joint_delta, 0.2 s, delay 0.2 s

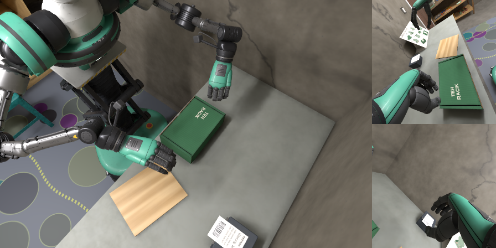R joints 39 61 -34 121 37 -44 36, 558 -183 1074, 49 18 -85, 80 29 53, 41, tips 15 19 124, 21 75 125, 4 75 125, -13 75 122, -27 77 109. L joints 49 35 -28 96 72 -90 -30, 515 150 1011, -2 3 -100, -40 92 4, 16, tips 15 -32 124, 21 -62 125, 4 -62 125, -12 -63 122, -27 -65 109. Torso joints 298. Base. Camera 754 -345 1755, -28 38 -88, 80 61 1

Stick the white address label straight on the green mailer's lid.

R453470571520494469470500t500500500i500500500m500500500r500500500l500500500 L505508503521503499510500t500501500i500499500m500500500r500499500l500499500 T464 B500500500
